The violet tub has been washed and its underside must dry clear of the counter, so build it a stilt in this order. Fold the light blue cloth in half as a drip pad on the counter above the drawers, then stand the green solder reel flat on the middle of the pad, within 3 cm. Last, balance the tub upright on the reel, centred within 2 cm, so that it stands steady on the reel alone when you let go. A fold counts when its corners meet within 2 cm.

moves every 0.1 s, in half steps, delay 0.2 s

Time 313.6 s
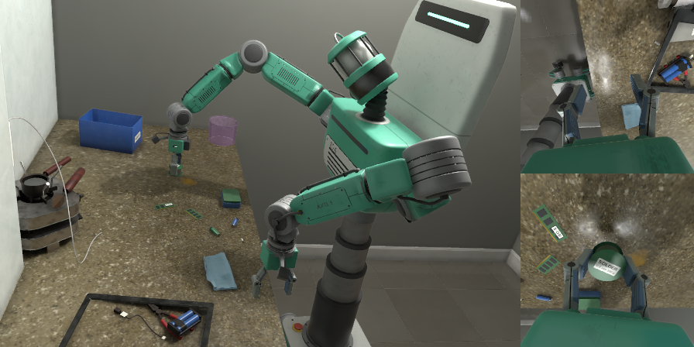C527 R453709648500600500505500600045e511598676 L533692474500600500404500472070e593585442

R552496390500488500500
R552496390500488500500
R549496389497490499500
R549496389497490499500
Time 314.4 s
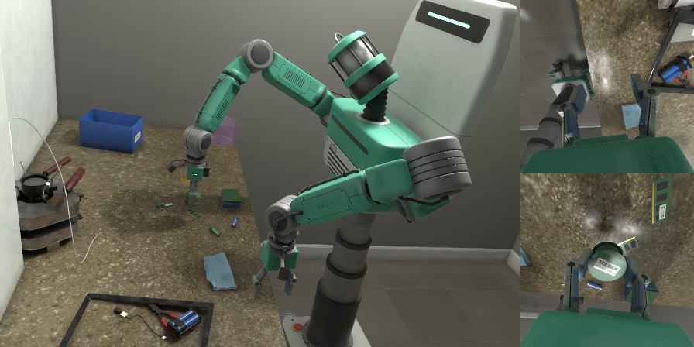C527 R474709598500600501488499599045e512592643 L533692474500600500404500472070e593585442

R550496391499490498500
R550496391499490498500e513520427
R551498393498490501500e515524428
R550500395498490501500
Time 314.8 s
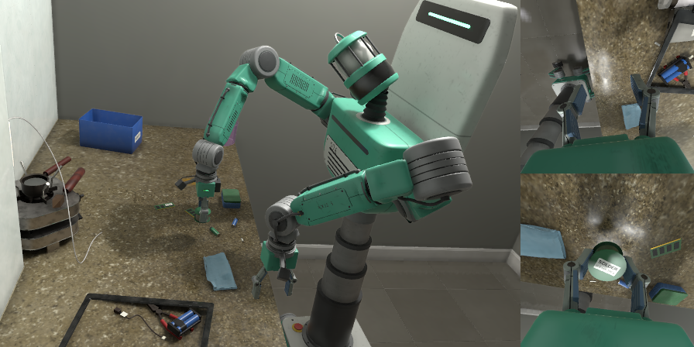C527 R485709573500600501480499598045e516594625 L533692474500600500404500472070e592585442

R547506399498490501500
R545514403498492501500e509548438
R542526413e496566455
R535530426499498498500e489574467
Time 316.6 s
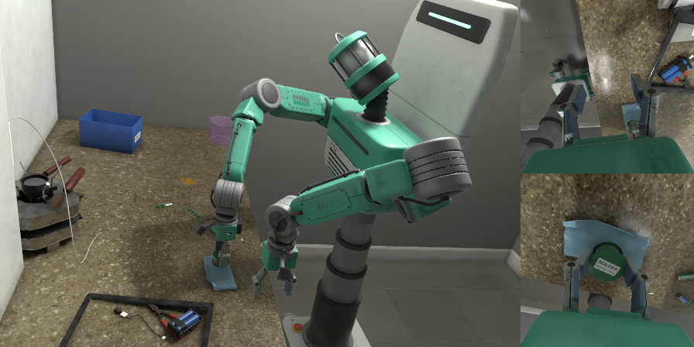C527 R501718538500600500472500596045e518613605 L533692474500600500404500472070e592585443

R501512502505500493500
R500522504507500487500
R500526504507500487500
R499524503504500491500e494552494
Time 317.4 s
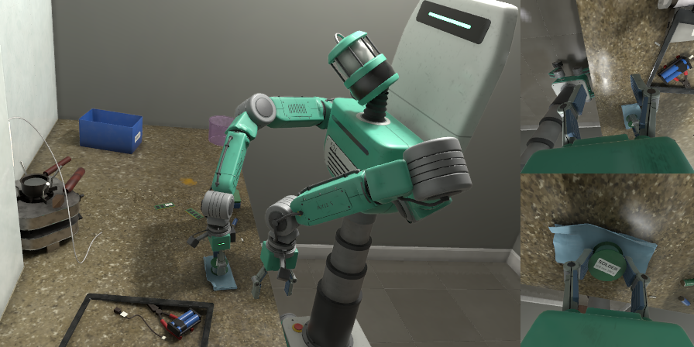C527 R500726538510599507472497596045e515627604 L533692474500600500404500472070e592585443

hold
hold
hold
hold
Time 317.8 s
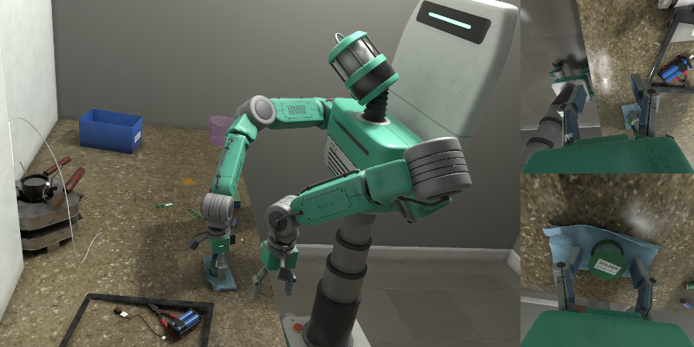C527 R500727538510599506472497596075e516627603 L533692474500600500404500472070e592585443

hold
R503480501
R502460504
R501436506
R503422514500502500500
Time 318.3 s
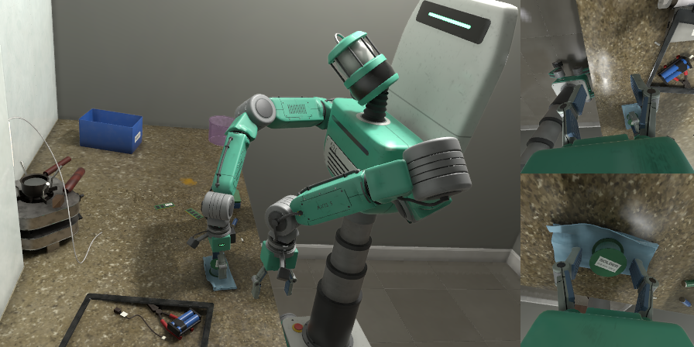C527 R500725538510599506472497596075e516626603 L533692474500600500404500472070e592585443

R502428549498508501500e487434548
R504448587496514502497e478430576
R505468613496518502500e482430587
R505482625497522504495e487438589
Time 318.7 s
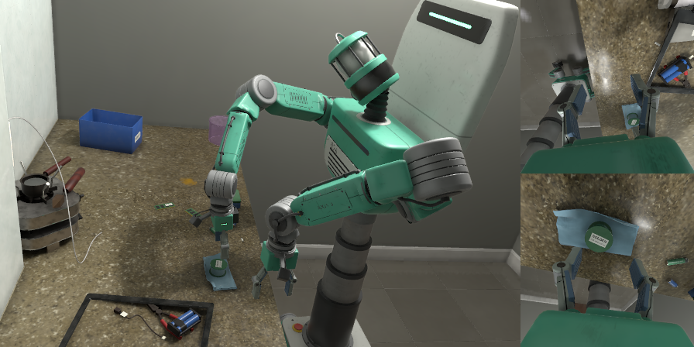C527 R500709547509600504477498597075e513608615 L533692474500600500404500472070e592585443

R505486627497522504500
R505486627498522501500
R505486627498522501500e505452588
R503486626497522504496e509458588
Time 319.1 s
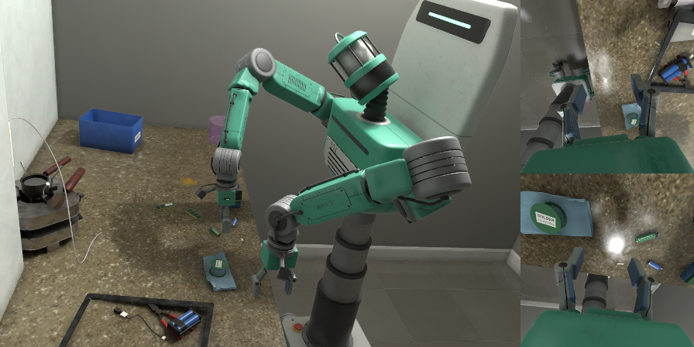C527 R501707571507600501491500600070e512597630 L533692474500600500404500472070e592585443

R504486625497522504500e515460585
R505486627497522504500e521462584
R505486627499522503500e526466586
R504488625499522503497e529472587
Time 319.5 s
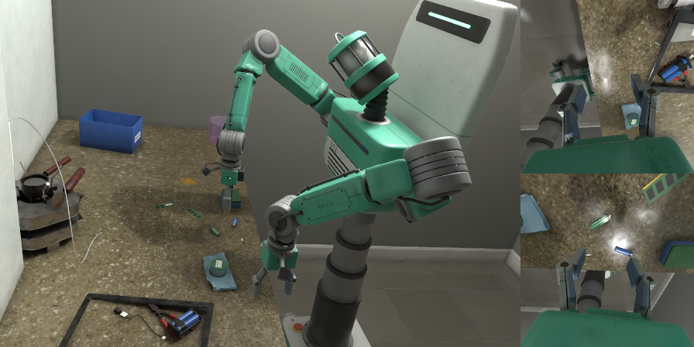C527 R502704602504600497510503599066e517583655 L533692474500600500404500472070e592585442

R504488625497522504500e534476588
R504486625497520504500e540478590
R505486627499520503500e545484594
R504486628500522504496e551490598
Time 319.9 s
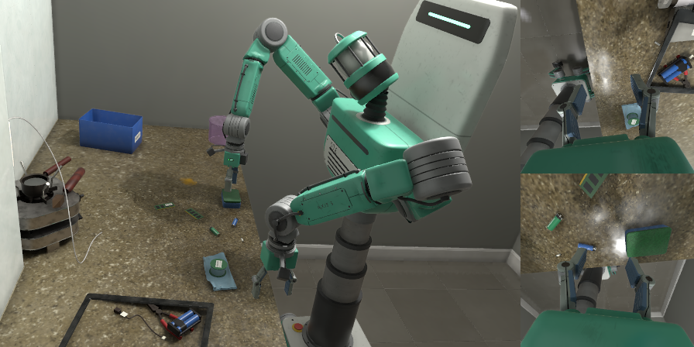C527 R503701629500600493526506596063e525577675 L533692474500600500404500472070e592585442

R503486626498522505500
R503486626497522504500
R504486628499522503500e573508597
R502486629500522504497e578514589
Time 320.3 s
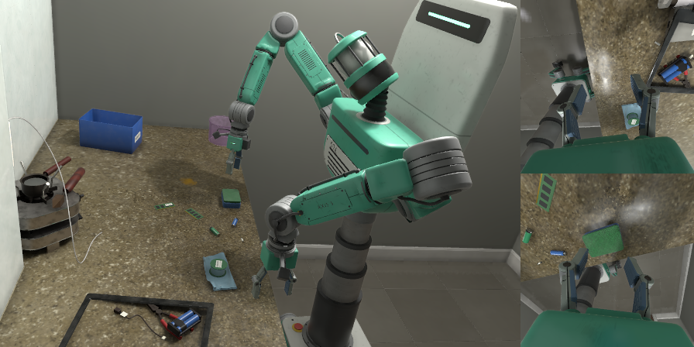C527 R504698656496599491542510590059e539575698 L533692474500600500404500472070e592585442

R502486629500522504500e578510571
R504486628499522503500e565494535
R504484628499522503500e549478505
R503482626500522504496e525466479
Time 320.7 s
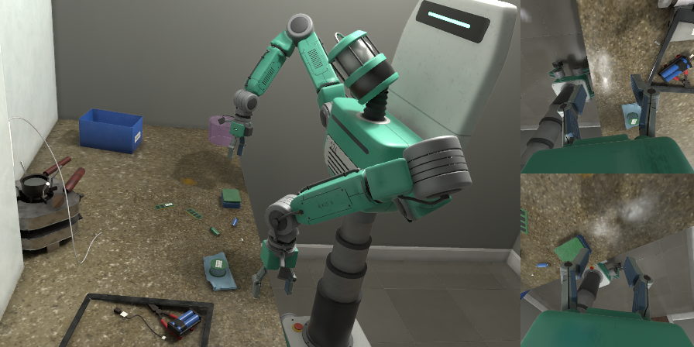C527 R505696683492599489556514582056e557577715 L533692475500600500404500472070e592586442

R501482627500522504500e505466468
R500482630502522504500e497480474
R502484629500522504500e497494490
R504486625498522505500e498506505
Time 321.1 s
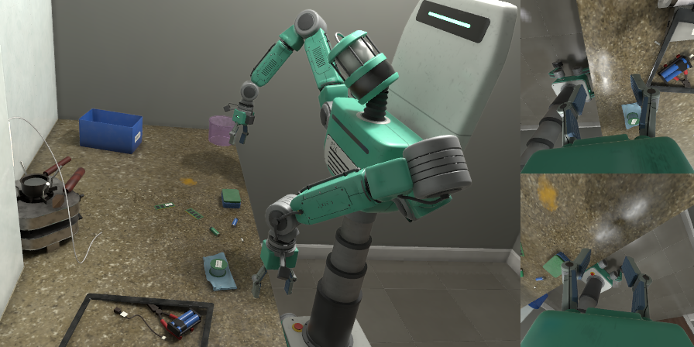C527 R505694711488599489568517571052e562572711 L533692475500600500404500472070e592586442

R505488627499522503500e497516515
R505492625499522503500e494524522
R504494623497522504500e484528520
R505496622497522504500e470532516
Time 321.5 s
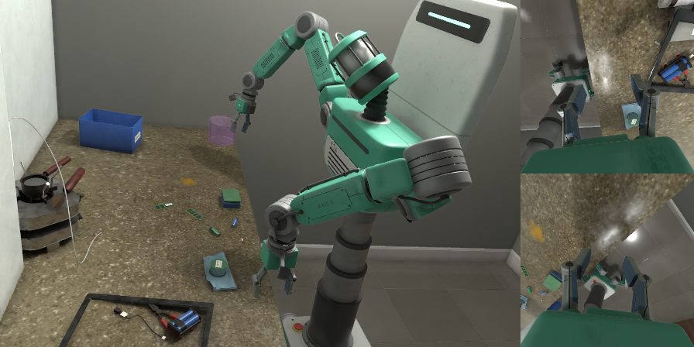C527 R506692739483598489579520558052e562575715 L533692475500600500404500472070e592586442

R506496624498524505500e460538515
R505496622498524505500e454548516
R504496621497522504500e455560522
R504500616499520503500e474570537
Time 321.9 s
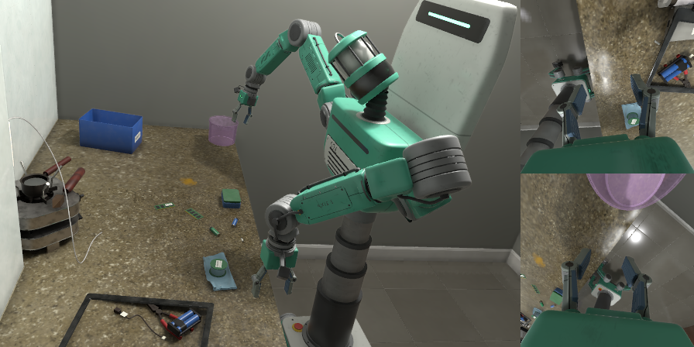C527 R506692767478597490587524543052e555583719 L533692475500600500404500472070e592586442

R504510607500516504500e494578547
R506520590499512503500
R506520565
R503516539
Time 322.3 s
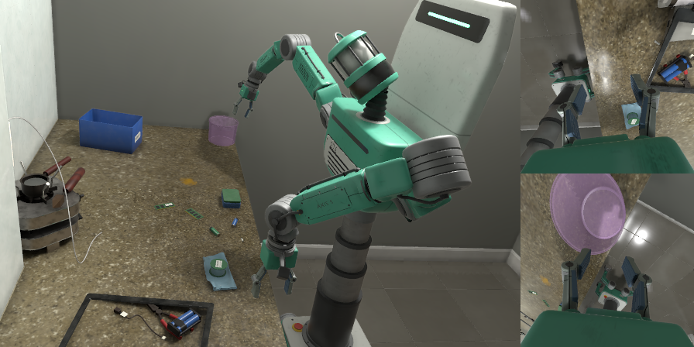C527 R507694788475596491591527533052e552596726 L533692475500600500404500472070e592586442

R502506517
hold
R503494496
hold
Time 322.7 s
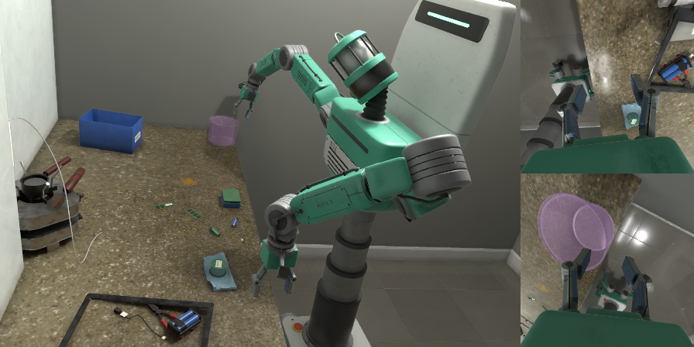C527 R507697796475596491591526531052e553607731 L533692475500600500404500472070e592586442

hold
hold
R503496496
R503496494
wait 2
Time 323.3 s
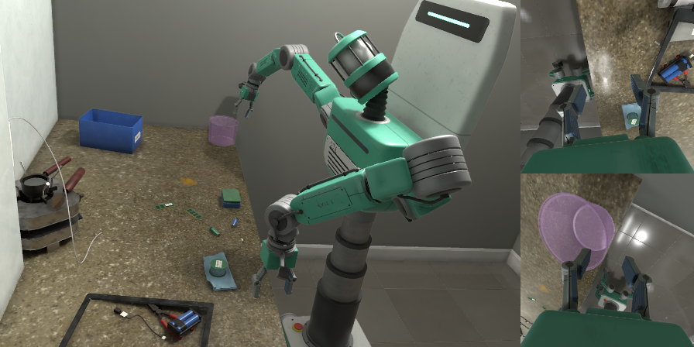C527 R507697796475596491591526531052e553606731 L533692475500600500404500472070e592586442

R500512496
R494528494
R490544494
R487550493501500502460
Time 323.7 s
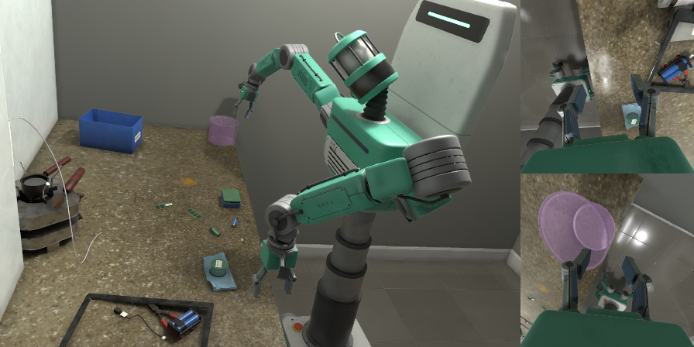C527 R507700795475596491591526531052e552608732 L533692475500600500404500472070e592586442

R490544494501500502460
R493530495501500502460
R498512496500500500460
R501498497500500500468
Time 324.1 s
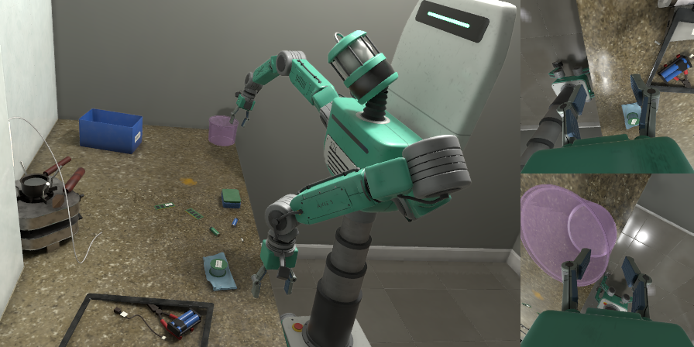C527 R504710794475596491591527531043e551615733 L533692475500600500404500472070e592586442

hold
hold
R504496498
hold
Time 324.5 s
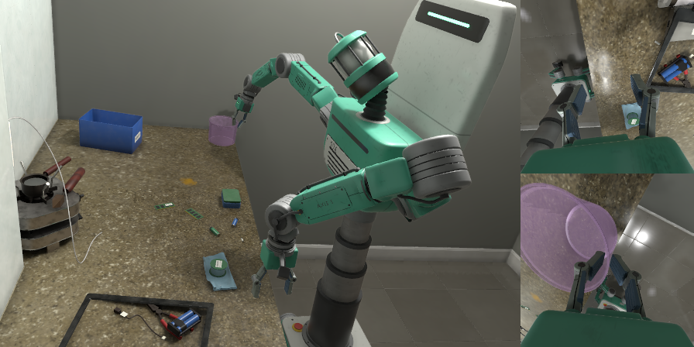C527 R503711794475596491591527531008e551616733 L533692475500600500404500472070e592586442

hold
hold
Re510506506
Re519506510
Re522508511
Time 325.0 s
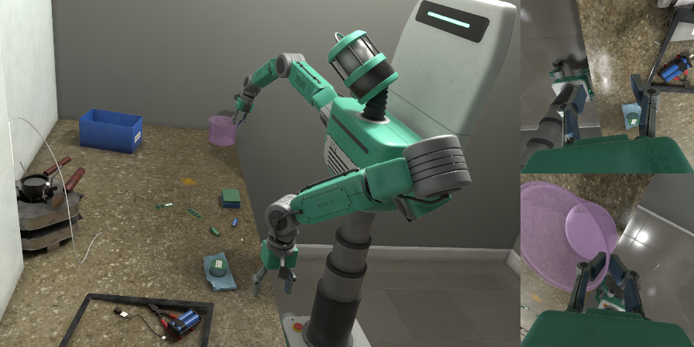C527 R503711794475596492591527532003e552616734 L533692475500600500404500472070e592586442

Re524508510
R503492496
R502480495e511494503
R501464490e504476495
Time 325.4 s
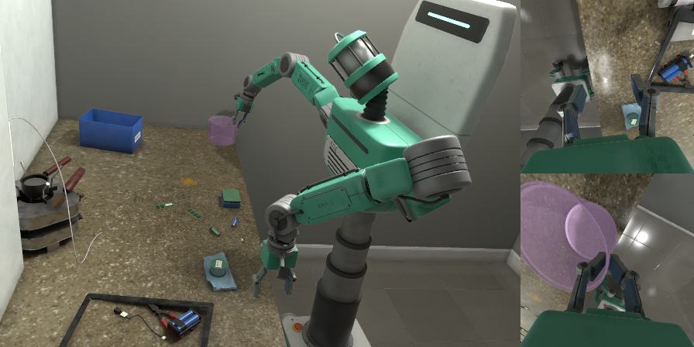C527 R503711794475596491591527531003e556616736 L533692475500600500404500472070e592586442

R502442483e494454485
R503428471500498500500
R502426449500494500500
R502438424500488500500
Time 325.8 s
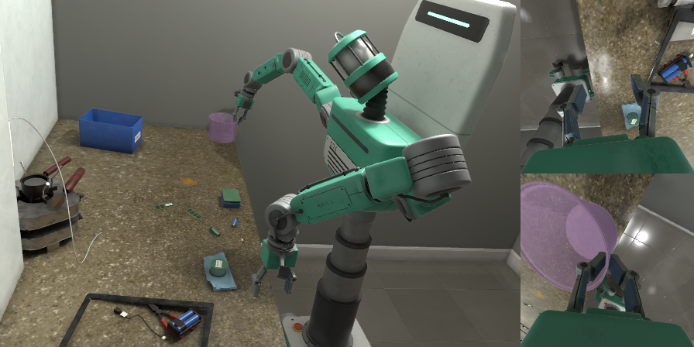C527 R503703792475596492591527532003e557606733 L533692475500600500404500472070e592586442

R502460399500482500500
R500482384498478501500
R498494376497476499500
R497496374497476499500
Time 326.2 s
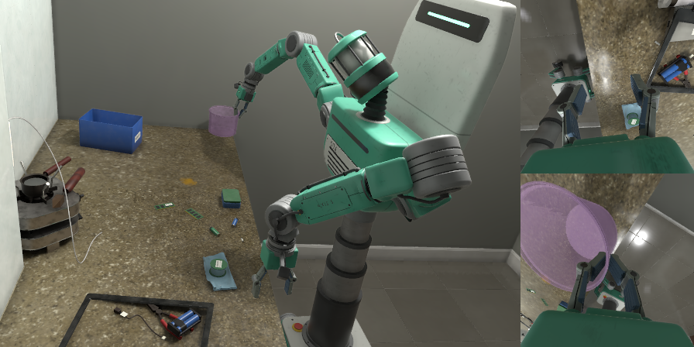C527 R503693777475596490588526539003e558591726 L533692475500600500404500472070e592586442

R498496376500476500500
R500496375498476501500
R499496373497476499500
R497496374498476501500
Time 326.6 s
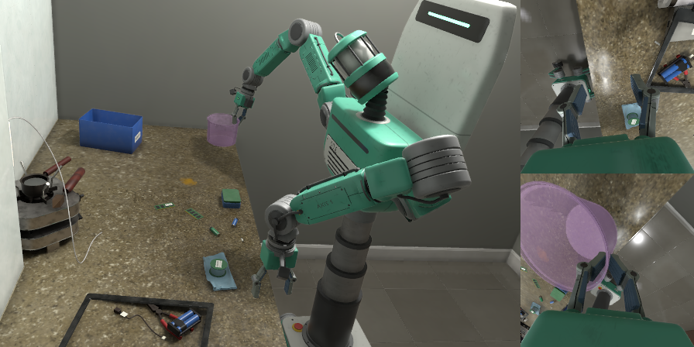C527 R502693747478597486579526556003e558577715 L533692475500600500404500472070e592585442

R498498376498476501500
R501496376498478501500
R500496375500478500500
R498496376500476500500
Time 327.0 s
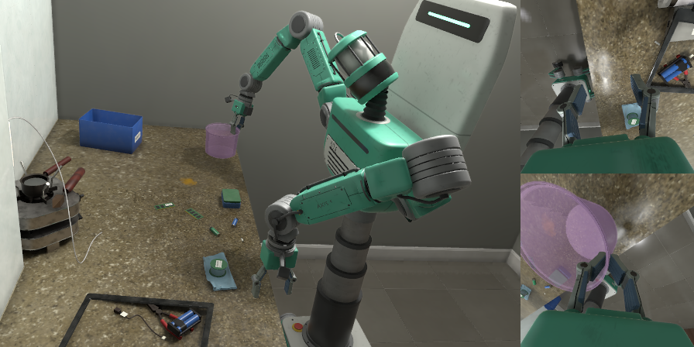C527 R501693719481596481567526569003e556570707 L533692475500600500404500472070e592585442

R498496376497476499500
R498494376497476499500
R500496375498476501500
R498496376498478501500
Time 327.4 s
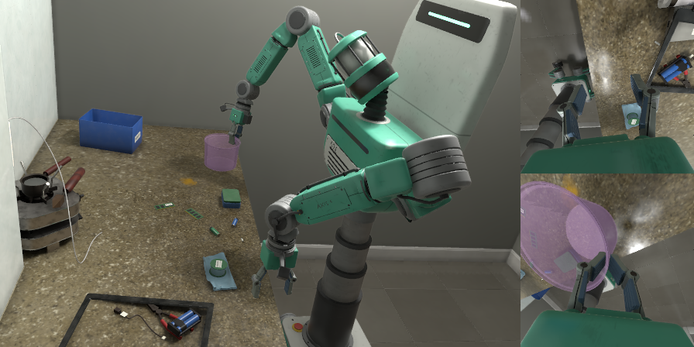C527 R501693692485597479554526580003e550566696 L533692475500600500404500472070e592585442

R498496376498478501500
R498496376498476501500
R498496376498476501500
R496496377498476501500
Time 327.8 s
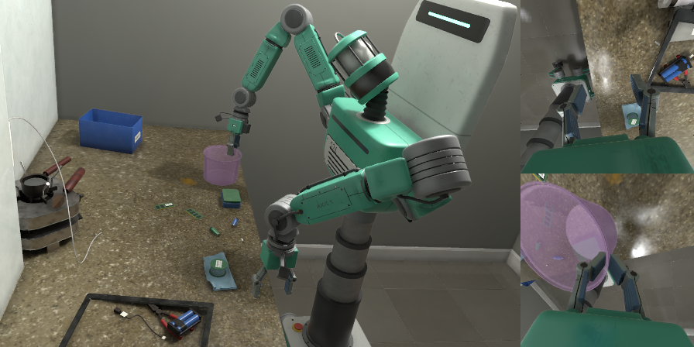C527 R500693664489597477539525588003e542564682 L533692475500600500404500472070e592585442

R496496377496478500500
R496494375496478500500
R496494377498478501500
R496496377498476501500
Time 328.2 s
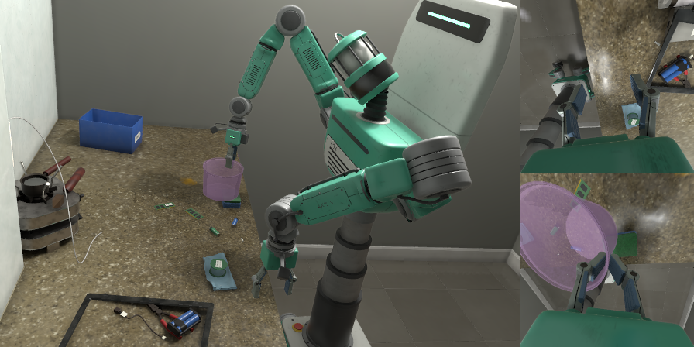C527 R500693640493597475525525593003e537564669 L533692474500600500404500472070e592585442

R495496375497476499500
R494496376496478500500
R495496378496478502500
R495494378498478501500
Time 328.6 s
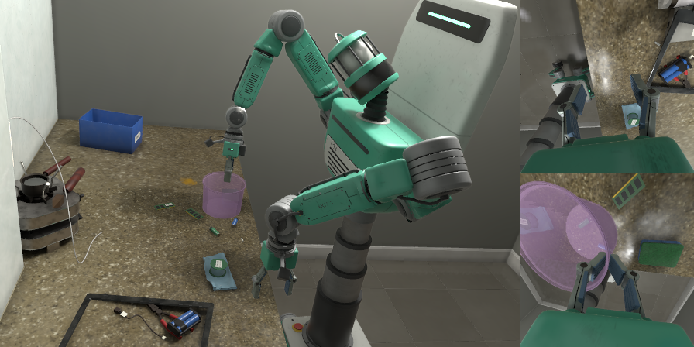C527 R499693609499597475506525597003e532567645 L533692474500600500404500472070e592585442

R495494378498478501500
R496496379496478500500
R496500384496482500500
R494504394498486501500
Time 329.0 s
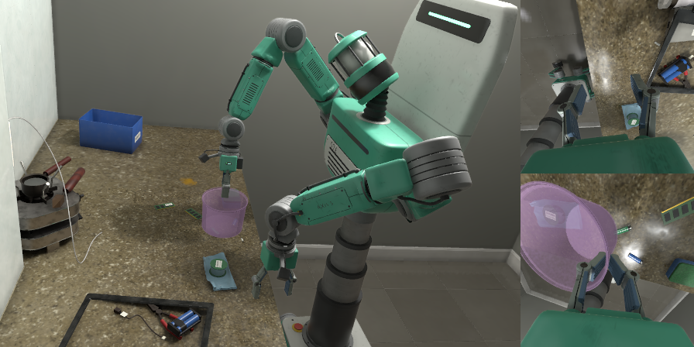C527 R498693582503597475489525596003e532572627 L533692474500600500404500472070e592585442

R495506407498492501500
R497506424
R498506446e491532471
R498502467e487524489
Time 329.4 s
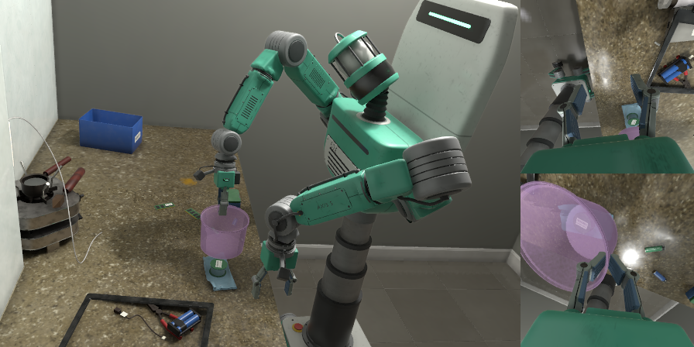C527 R498695560506597475480526595003e533579613 L533692474500600500404500472070e592585443

R500500487498500501500
hold
hold
hold
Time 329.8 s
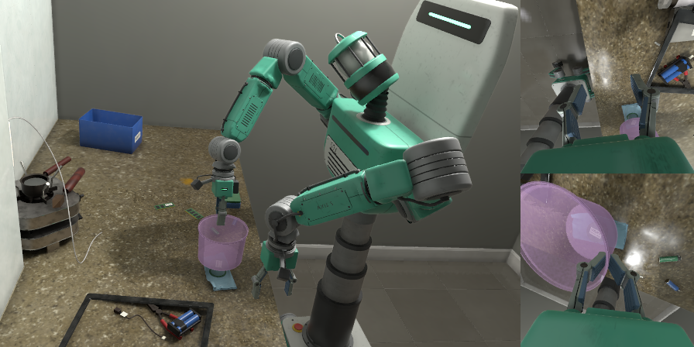C527 R497697553505597475480526595003e532581611 L533692474500600500404500472070e592585443

hold
hold
R500496504
R499496507
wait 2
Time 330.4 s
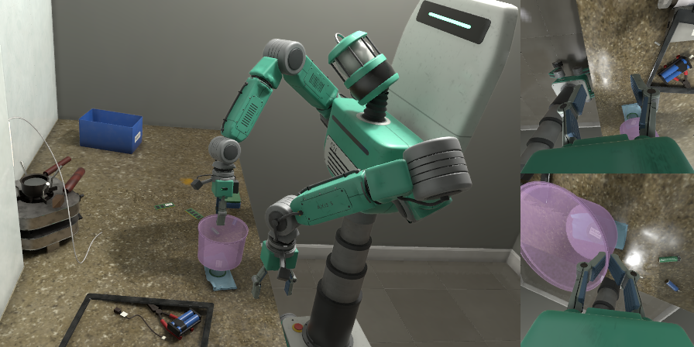C527 R497697553505597475480526595003e532581611 L533692474500600500404500472070e592585443

hold
R502510504
R503522505
R503526505
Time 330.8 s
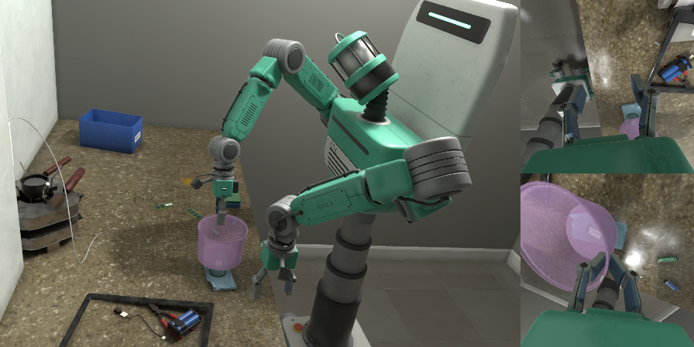C527 R497698554505597475480526595003e531582611 L533692474500600500404500472070e592585443

R502522504
R502516504
R502510504498500501534
R502504504
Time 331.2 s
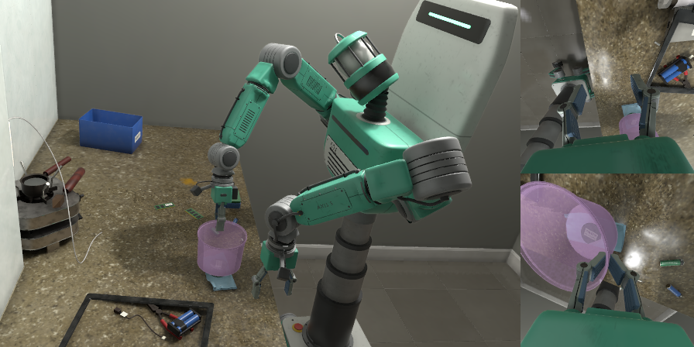C527 R497703554505597474480526594003e529585610 L533692474500600500404500472070e592585443

hold
hold
hold
hold
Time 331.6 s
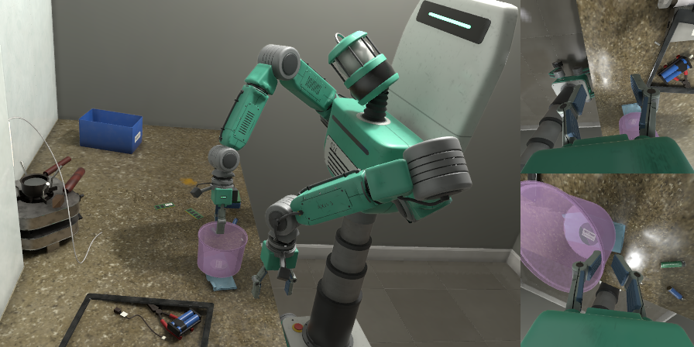C527 R497704554505596474480527594040e528586611 L533692474500600500404500472070e592585443

hold
hold
R501498502
hold
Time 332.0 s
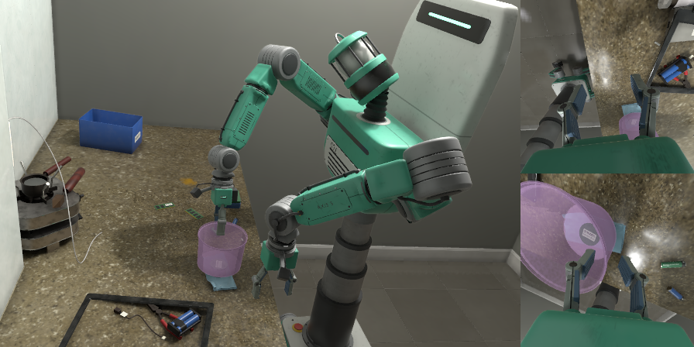C527 R497704554505596474480527594040e528586611 L533692474500600500404500472070e592585443

R502492504
R501478506
R501458506
R500438509
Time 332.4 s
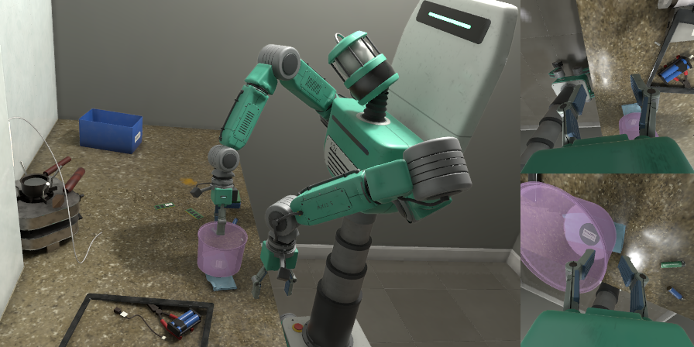C527 R497703554505596474480527594040e529585611 L533692474500600500404500472070e592585443

R500426516500500500507
R496424527
R494430540502500499523
R489440556
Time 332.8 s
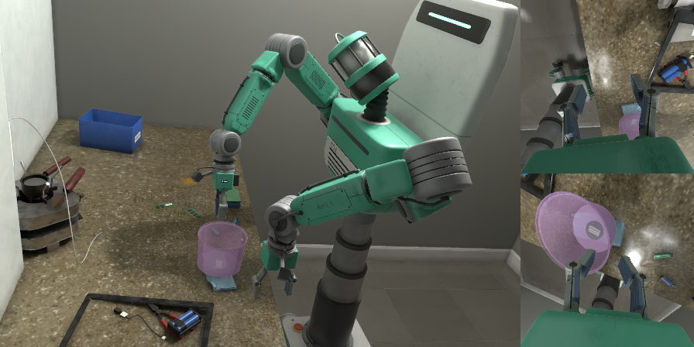C527 R496690556505596474480527594040e533578615 L533692474500600500404500472070e592585443

R489452563499498498510
R490466553
R493478538500500500500
R498488517
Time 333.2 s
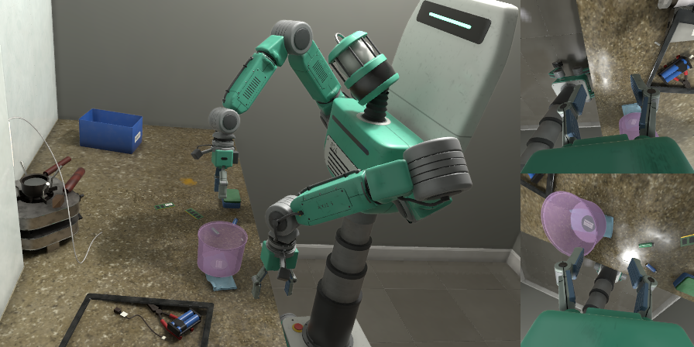C527 R494678569506596474480527594070e536568628 L533692474500600500404500472070e592585443

hold
hold
hold
hold
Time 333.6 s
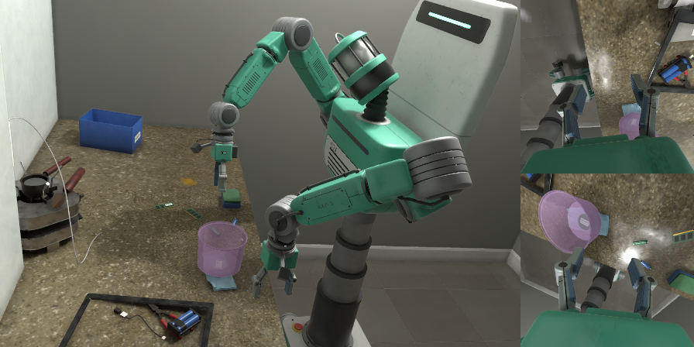C527 R493677571505596474480527594070e537567629 L533692474500600500404500472070e592585442

hold
hold
hold
hold
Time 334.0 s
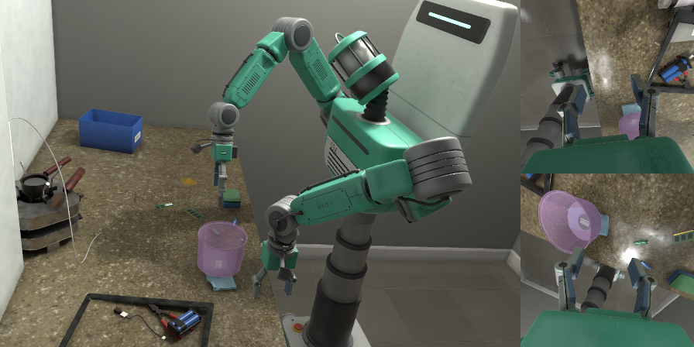C527 R493677571506596474480526594070e537567629 L533692474500600500404500472070e592585442

hold
hold
hold
hold
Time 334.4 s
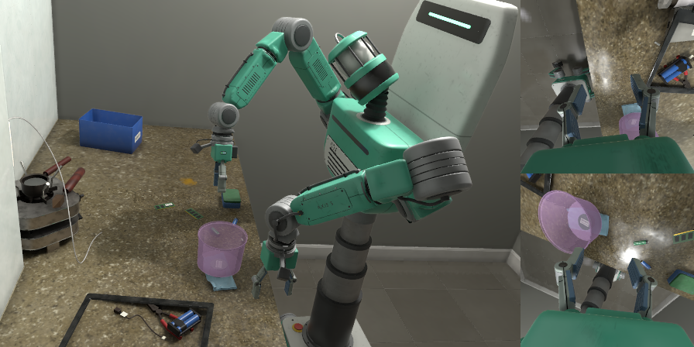C527 R493677571506596474480526594070e537567629 L533692474500600500404500472070e592585442

done
